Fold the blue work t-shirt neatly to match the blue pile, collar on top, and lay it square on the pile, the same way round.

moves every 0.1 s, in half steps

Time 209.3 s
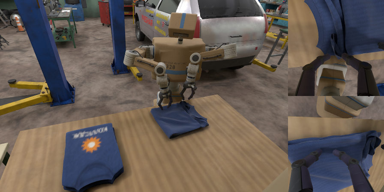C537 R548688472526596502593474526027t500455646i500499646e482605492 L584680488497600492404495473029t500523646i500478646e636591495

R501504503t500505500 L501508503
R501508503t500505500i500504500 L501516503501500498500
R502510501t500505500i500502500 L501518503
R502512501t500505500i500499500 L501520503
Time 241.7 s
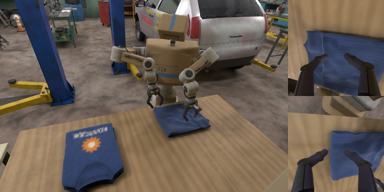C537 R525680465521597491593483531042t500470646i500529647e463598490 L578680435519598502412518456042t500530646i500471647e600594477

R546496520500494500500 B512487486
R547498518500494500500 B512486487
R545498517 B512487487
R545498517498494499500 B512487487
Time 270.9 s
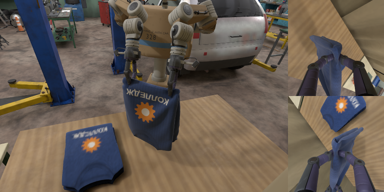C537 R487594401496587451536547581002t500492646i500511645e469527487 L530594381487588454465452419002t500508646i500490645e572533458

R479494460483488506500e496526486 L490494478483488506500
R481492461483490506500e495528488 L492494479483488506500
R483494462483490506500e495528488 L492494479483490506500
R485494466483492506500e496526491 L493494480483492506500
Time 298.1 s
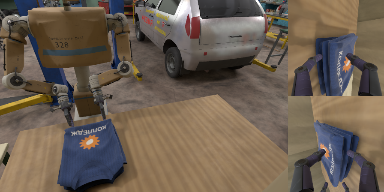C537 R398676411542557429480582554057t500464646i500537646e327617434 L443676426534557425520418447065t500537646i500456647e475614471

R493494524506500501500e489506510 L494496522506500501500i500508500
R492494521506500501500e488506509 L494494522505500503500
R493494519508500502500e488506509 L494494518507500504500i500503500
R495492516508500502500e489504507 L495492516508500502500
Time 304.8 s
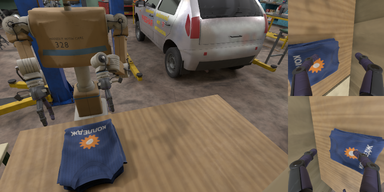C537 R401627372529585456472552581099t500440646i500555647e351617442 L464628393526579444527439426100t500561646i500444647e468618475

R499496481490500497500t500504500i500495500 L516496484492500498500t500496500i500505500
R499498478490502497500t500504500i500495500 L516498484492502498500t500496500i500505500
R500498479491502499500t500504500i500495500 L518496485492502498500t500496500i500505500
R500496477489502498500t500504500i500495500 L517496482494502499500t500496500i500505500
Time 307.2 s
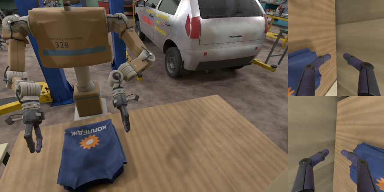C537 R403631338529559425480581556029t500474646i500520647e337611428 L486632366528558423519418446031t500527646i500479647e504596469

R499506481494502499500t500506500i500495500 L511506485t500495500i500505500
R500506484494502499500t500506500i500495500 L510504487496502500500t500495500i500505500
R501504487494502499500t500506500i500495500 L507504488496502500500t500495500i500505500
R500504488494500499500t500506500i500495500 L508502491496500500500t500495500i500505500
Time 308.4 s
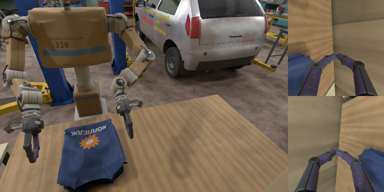C537 R403634330528553420482585550000t500493646i500505646e338608425 L490635360529553420518415450000t500509646i500495647e504594467

R498498503t500504499i500494498 L498498503t500492496i500513493
R498504503t500503499i500495498e494496490 L498504503t500497498i500506497
R498514503e490500482 L498514503e499512495
R499524502e489510480 L499526502t500496499i500506498e501520494
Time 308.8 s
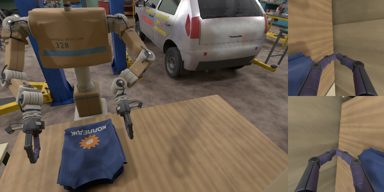C537 R403636330528553420482585550000t500493646i500505647e337608424 L490637360528553420518415450000t500508646i500495647e504596467

R499536502e490522482 L499534502e501530494
R499546502t500503498i500495498e491528483 L498546503e499540495
R498554503e494530487 L499552502t500497498i500505497e497542494
R498548503e497532489 L499548502e497540494
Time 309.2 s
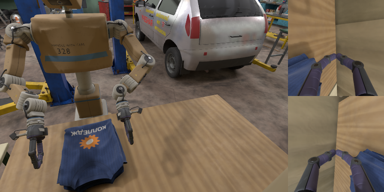C537 R404646330528553420482585550000t500492646i500505647e334614421 L490646360529553420518415450000t500508646i500495647e505603466

R496546502e499534490 L498546503e499542495
R499542502i500496498e499534490 L498542503e499542495
R499542502e499536490 L498544503e499544495
R498542503e501538491 L499542502e499544495
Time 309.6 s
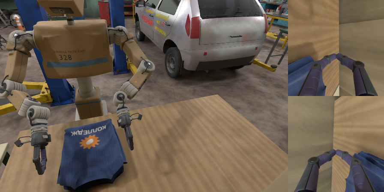C537 R404656330528553420482585550000t500492646i500506647e333622419 L490656360528553420518415450000t500508646i500495647e505612466

R498542503t500503499e500536493 L499542502e499544495
R498542503e501536491 L499542502t500498499e499542495
R499540502e501536491 L499540502e500542496
R499544502e501538491 L499542502i500504498e500544496
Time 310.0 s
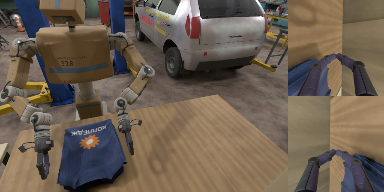C537 R403665330528553420482585550000t500492646i500506647e332630417 L490666360528553420518415450000t500508646i500495646e505621465

R499544502t500502498e501538491 L498544503e500546496
R498546503i500496498e501538491 L498546503e500546496
R498542503e501536491 L499542502e500544496
R499542502e501536491 L499542502e499542495
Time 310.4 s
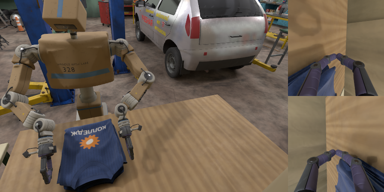C537 R403675330528553420482585550000t500492645i500505646e331638416 L490676360528553420518415450000t500508646i500495646e506630465

R499536502t500503499e500532488 L499536502e500540496
R499530502e498530487 L499530502e503538495
R499516502e498518487 L499518502e502524497
Re502502492
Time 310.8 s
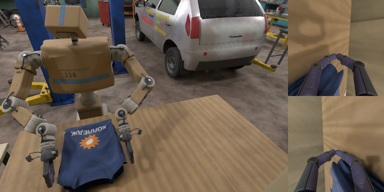C537 R403682330528553420482585550000t500492645i500505646e329644413 L490682360528553420518415450000t500508646i500495646e507637464

L501496503
hold
hold
Ri500497499
Rt500502499
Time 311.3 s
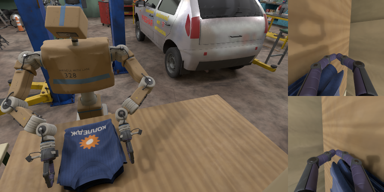C537 R403682330528553420482585550000t500492645i500505646e329644413 L490682360529553420518415450000t500508646i500495646e507637464

R500500504 L496500502
R500502504 L495500501
R502504504 L495502501500502500500
R502504504 L495502501t500498498
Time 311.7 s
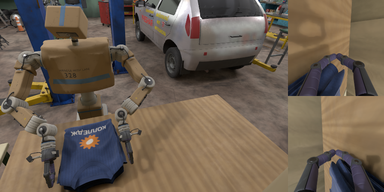C537 R404683330528553420483585550000t500492645i500505646e330644413 L489683360528553420517415450000t500508646i500495646e507637464

R504504505 L493504500
R506504506500498500500i500497498 L490502501t500498499i500503498
R506502506 L488502500
R506500506 L487500499
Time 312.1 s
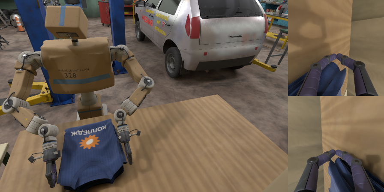C537 R405684331528553420482585550000t500492645i500505646e331644413 L487684359528553420517415450000t500509645i500495646e506638463

R509498505 L487498499t500498499
R510498506i500497499 L487496499
R510496506 L488496497
R508496507t500509496i500488494 L486496496t500487494i500522489
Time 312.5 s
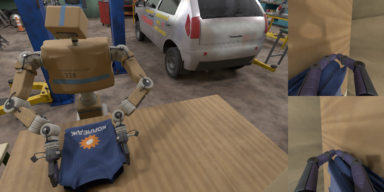C537 R408684332528553420482585550000t500492645i500505646e332644414 L485684358528553420517415450000t500508645i500495646e504638462

R509496505t500519490i500473484 L485496498t500477487i500535477
R506496506t500528483i500462471 L487496499t500473483i500539470
R504494505t500527483 L488496500t500473483
R504494505 L489494498t500473483i500538471
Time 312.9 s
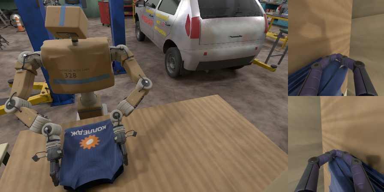C537 R409684332528553420482585550000t500495644i500504645e333644414 L483684358528553420517415450000t500507645i500497645e502638461

hold
Ri500462471
Rt500527483 Lt500472483i500539470
Ri500461471
hold
Li500540470
R501498503
L496496502
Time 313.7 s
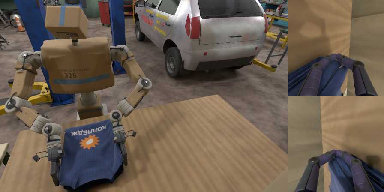C537 R410684333528553420482585550000t500495644i500505646e334644414 L482684358528553420517415450000t500506645i500497646e502638461

R502496504 L495496501t500473483
R504494505 L493496500i500540469
L493496500
R502496504 L493496500
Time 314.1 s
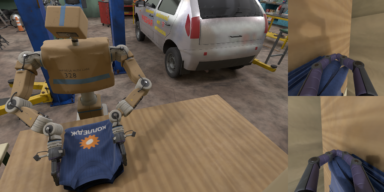C537 R410684333528553420482585550000t500495644i500505646e335644413 L481684357528553420517415450000t500506645i500497646e501638460

hold
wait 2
R499496502 L498496503
R497496501 L501496503
R493496500 L504496505
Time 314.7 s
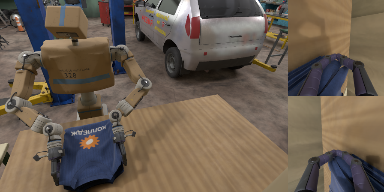C537 R410683333528553420482585550000t500495644i500505646e334644413 L482683357528553420517415450000t500506645i500497646e502638460

R489496498 L509498505
R488496497 L510498506
R488496497 L511496504
R487496499 L511496504
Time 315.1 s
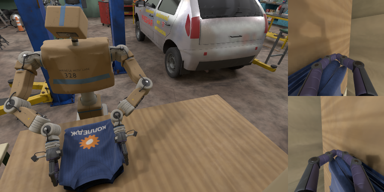C537 R408683332528553420482585550000t500495644i500505646e333644413 L484683358528553420517415450000t500506645i500497646e503638461

R487496499 L513496505
R487496499 L512496507
R487496499 L512494507
R487496499 L512494507
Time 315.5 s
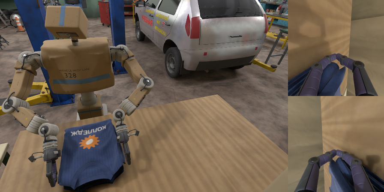C537 R405683331528553420482585550000t500495644i500505646e331644413 L486683359528553420517415450000t500506645i500497646e505638462

R485494498 L512494507
R484492500t500524485i500464474 L511492509502500501500t500474483i500537470
R485486503503500499500t500518490i500472482 L510488511t500479487i500531477
R483476509504500500500t500511494i500480489 L509478517503500502500t500485491i500523485
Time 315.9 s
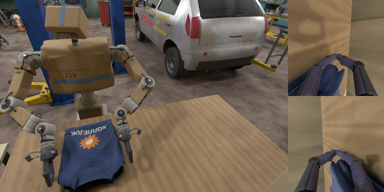C537 R402682331529554421482584551000t500495645i500505646e328644413 L489682360527554420518416449000t500507645i500497646e507637464

R482466515503500502500t500505497i500490495 L507468523504500500500t500492495i500513492
R482458519503500502500t500499499i500498499 L504458528506500501500t500499499i500504498
R481456521504500500500 L503456530t500501499i500500499
R486470515503500502500i500498499 L502468520
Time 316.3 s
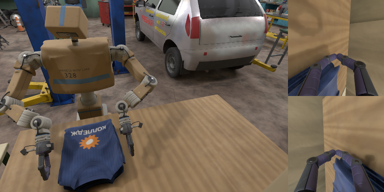C537 R399675334528556422481583553000t500492645i500505646e324643413 L490675365527556422519417447000t500509645i500496646e510637467

R493486508
L499496502
hold
Lt500503501i500497502
hold
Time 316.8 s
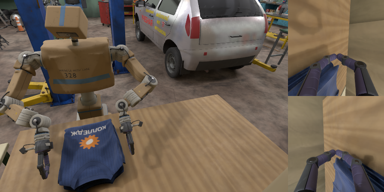C537 R398674335528557422481582553000t500492645i500505646e323643413 L490674366527557422519417447000t500510644i500495646e510637467

Le500488493
Lt500500501i500500501e506466485
Li500501500e508448479
Lt500503500i500501499e505440475
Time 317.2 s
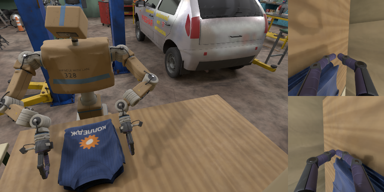C537 R398674335528557422481582553000t500492645i500505646e324643413 L490674366527556422519417447003t500512646i500493648e512631465

Lt500491496i500517491e502438473
Ri500497499 Lt500480489i500531480e497436473
Lt500474484i500537471e492438474
Lt500501501i500496502e487438474
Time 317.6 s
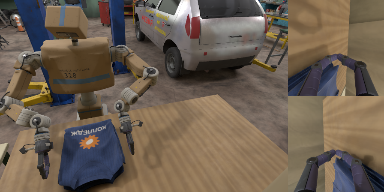C537 R398673335528557422481582553000t500492645i500505646e324643413 L490674366527556422519417447000t500509644i500499644e512618460

Lt500502502i500495503e483438474
Lt500502502i500495503e476440474
Lt500499500i500497501e476442474
Re500480488 Lt500498500i500499500
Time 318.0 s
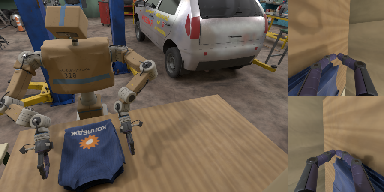C537 R398674335528557422481582553000t500492645i500505646e324643413 L490674366527556422519417447000t500511646i500494647e508606456

R501496503e495458476 Lt500497500
Rt500503500e497442470 Lt500497500i500501500
R501496503e500438472 Lt500497500
Re504436474 Lt500497498i500507497
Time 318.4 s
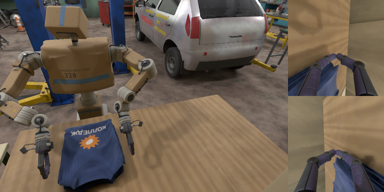C537 R399674335528556422481583553000t500492645i500506646e322633408 L490674366527557422519417447000t500508646i500494647e508604455

Rt500502499e509436477 Lt500486492i500524486
Re514434480 Lt500482490i500528483
Re519434483 Lt500489495i500517491
Re524436486 Lt500497499i500507497
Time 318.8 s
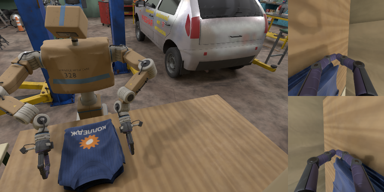C537 R399674335528556422481583553000t500492645i500506646e324620404 L490674366527557422519418447000t500507645i500496646e508604455

R498498503e529436489 Lt500500499i500502499
Re530438492 Lt500500499
Re539438497
R495482509t500495502i500504502e528442500 L500482512502500501500t500506503i500495502
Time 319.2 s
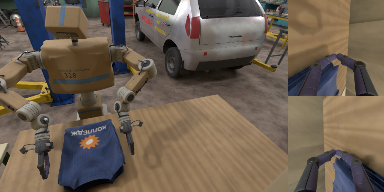C537 R399674335528556422481583553000t500492645i500506646e329606402 L490674366527557422519418447000t500509645i500495646e508604455

R486462520503500502500t500470507i500533507 L499464525t500533508i500466508
R483452529506500501500t500444505i500562504 L496452535504500500500t500553504i500438503
R483450532506500501500t500442497i500562497 L492448533504500500500t500557496i500438497e506466506
R485456530505500503500 L491454532506500501500t500535494
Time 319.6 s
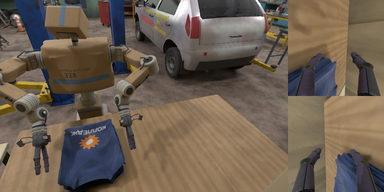C537 R396666340528558424481581555102t500440651i500559653e327597403 L489666371526558423519419445101t500560651i500443652e510599458

R487456530505500503500t500484494 L492456533506500501500t500516495
R487458530507502504500t500495498i500506497 L492458533508498502500
R489458531508502502500 L490458533t500501499i500499499
R489460531506500501500 L488458532506500501500e495466504
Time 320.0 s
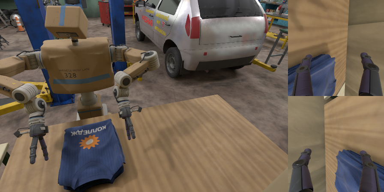C537 R393658346526562426480578559126t500424646i500575647e324591404 L488658378525562426521421442126t500576646i500425647e511593460

R489462531505500503500t500501500i500499500 L488462532506500501500t500499500e494462506
R490462533505500503500 L488462532506500501500e494464506
R491464532505500503500 L488466532506500501500e494470506
R493468528504500500500 L490468529e495466509
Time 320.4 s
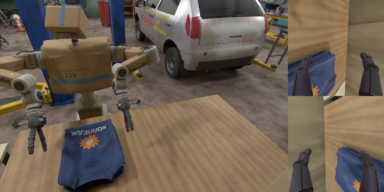C537 R391651352526565428478576561126t500425646i500574647e322586405 L486651384524565428521424439126t500575646i500426647e511586461

R491470527506500501500 L489468526503500502500e489460507
R492472525e502470508 L489470526506498501500e486456508
R493474524503500502500e506470510 L490474524e484458507
R494478522 L491478523504500500500e488466509
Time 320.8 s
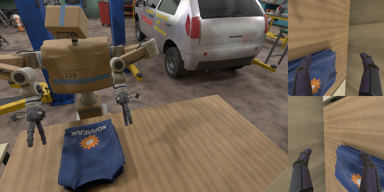C537 R390645357525567430478574563126t500425646i500574647e322580407 L484645389524567430522426437126t500575646i500426647e508577463

R493480519503500502500 L492480518e493476508
R496484514 L494484515502500501500
R498490508
hold
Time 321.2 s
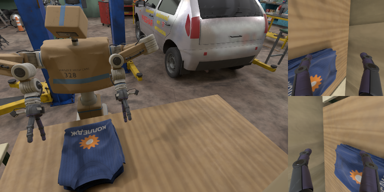C537 R389643359525568431477573564126t500425646i500574647e321577408 L483643392524568431522427436126t500575646i500426647e508573465

hold
hold
R501494503 L498494503
R501482503e501506494 L496484502e506506494
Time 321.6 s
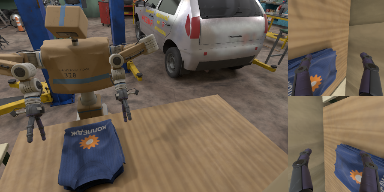C537 R389642359525568431477573564126t500425646i500574647e321577408 L483642392524568431522427436126t500575646i500426647e508573465

R501468503e498500492 L496468502e511504493
R498458503e498490492 L499456502e511494493
R498448503e497480494 L501446503e509482496
R498440503e498474496 L501440503e506474497
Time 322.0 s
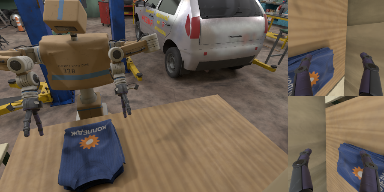C537 R389633359525568431477573564126t500425646i500574647e321574407 L483633392524568431522427436126t500575646i500426647e510571464

R499446502e500472496 L499448502e504474498
R499454502e502472497 L499454502e502474497
R499456502e502472497 L499456502e502474497
R499454502e502470497 L498452503e502472497
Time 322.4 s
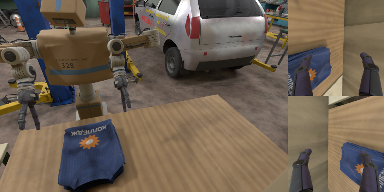C537 R389624359525568431477573564126t500425646i500574647e320568407 L483623392524568431522427436126t500575646i500426647e510565464

R500452504e502470497 L498452503e502470497
R500450504e502468497 L498450503e501464498
R498450503e502470497 L499452502e501462498
R499452502e502470497 L499452502e498460499
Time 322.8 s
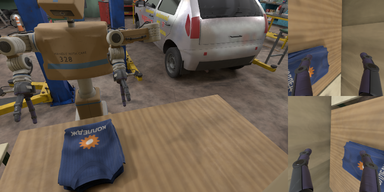C537 R389614359525568431477573564126t500425646i500574647e320561406 L483614392524568431522427436126t500575646i500426647e511557464

R499454502e502472497 L499454502e500460500
R501456503e504472498 L498454503e500460500
R498464503e502480497 L498464503e501466498
R498474503e503488495 L498474503e500474496
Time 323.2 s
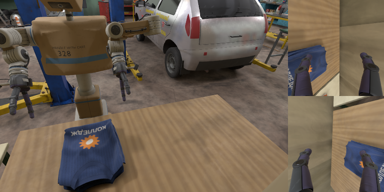C537 R389606359525568431477573564126t500425646i500574647e320555406 L483606392524568431522427436126t500575646i500426647e510548464

Re500502496
hold
hold
hold
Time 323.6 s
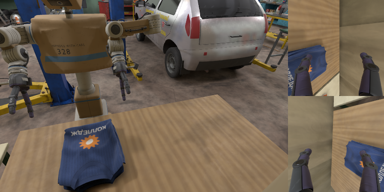C537 R389606359525568431477573564126t500425646i500574647e320555405 L483606392524568431522427436126t500575646i500426647e511547463

hold
hold
hold
hold
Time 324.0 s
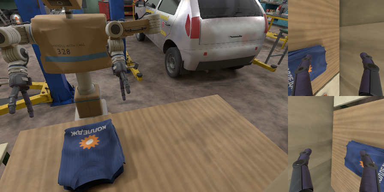C537 R389606359525568431477573564126t500425646i500574647e320555405 L483606392524568431522427436126t500575646i500426647e511547463

hold
hold
hold
hold
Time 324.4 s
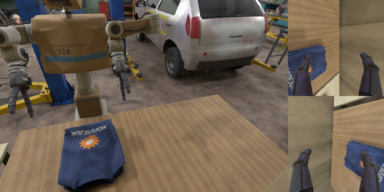C537 R389606359525568431477573564126t500425646i500574647e320555405 L483606392524568431522427436126t500575646i500426647e511547463

done
